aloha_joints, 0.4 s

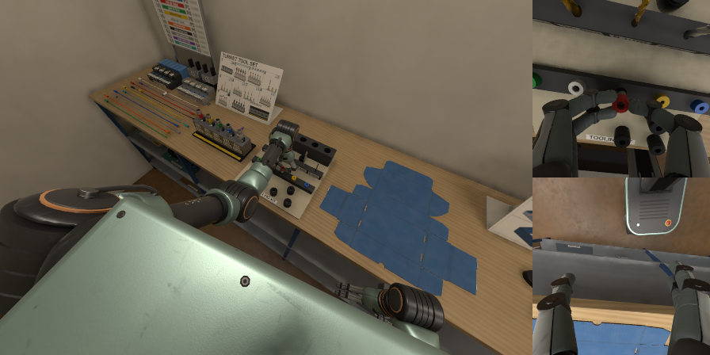R joints -36 10 135 8 -98 -83, 226 -259 47, 1 0 -100, 1 100 0, 126, tips 0 -75 146, 12 74 147, -12 74 147. L joints 35 -9 60 -7 -95 92, 594 162 60, 0 0 -100, -5 -100 0, 13, tips 0 17 129, 12 -13 131, -12 -13 131. Torso joints 869. Base. Head 24 57. Camera 117 28 737, 50 23 -84, 41 -91 0
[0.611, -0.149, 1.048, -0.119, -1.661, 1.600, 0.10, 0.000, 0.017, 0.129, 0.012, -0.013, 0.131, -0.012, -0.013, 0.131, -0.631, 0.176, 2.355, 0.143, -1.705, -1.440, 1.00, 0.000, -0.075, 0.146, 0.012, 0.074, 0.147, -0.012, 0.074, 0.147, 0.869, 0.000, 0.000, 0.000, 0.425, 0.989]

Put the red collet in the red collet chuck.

[0.649, -0.089, 1.073, -0.068, -1.722, 1.569, 0.00, 0.000, 0.014, 0.128, 0.012, -0.011, 0.130, -0.012, -0.010, 0.130, -0.631, 0.174, 2.355, 0.141, -1.705, -1.442, 1.00, 0.000, -0.075, 0.146, 0.012, 0.074, 0.147, -0.012, 0.074, 0.147, 0.869, 0.000, 0.000, 0.000, 0.423, 0.989]
